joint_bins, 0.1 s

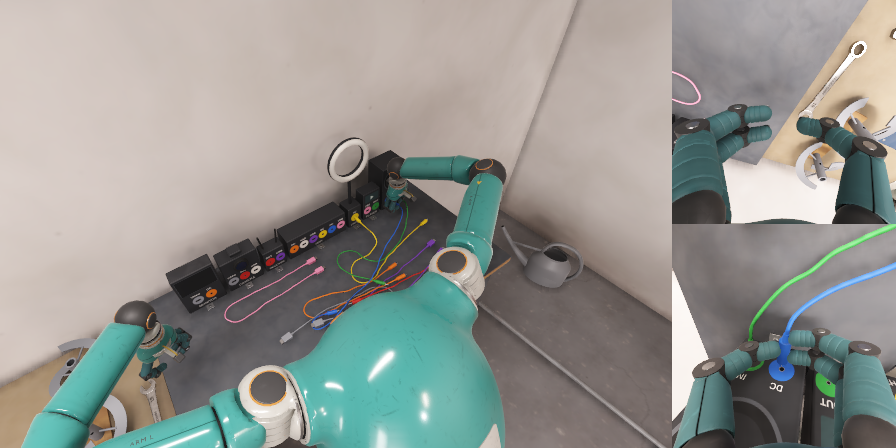R joints 96 88 -91 89 84 -65 -75, 543 -494 49, 17 -21 -96, -18 95 -24, 5, tips 0 -11 130, 12 12 130, -12 10 131. L joints 103 112 -83 129 97 -77 -25, 378 396 146, 11 6 -99, -42 91 1, 24, tips 0 21 130, 12 -20 131, -12 -20 131. Torso joints 427. Base. Camera -185 217 994, 60 -35 -72, -56 -83 -6

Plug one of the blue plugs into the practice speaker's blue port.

127 126 128 125 128 129 127 0 128 128 128 128 128 128 128 128 128 128 128 128 128 128 128 128 50 128 128 128 128 128 128 128 128 128 128 128 128 128
